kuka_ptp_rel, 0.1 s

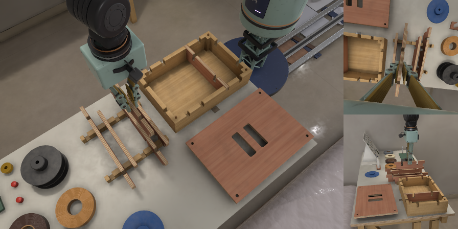R joints -13 45 85 0 48 -77, 895 196 994, 3 0 -100, 100 0 3, 11. Torso joints 147. Camera 997 595 1659, -24 -39 -89, -81 59 -4

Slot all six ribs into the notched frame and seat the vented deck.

PTP_REL {A1 -0.22, A2 -1.59, A3 3.63, A4 -0.01, A5 -2.03, A6 0.23}
GRIP(0.0)
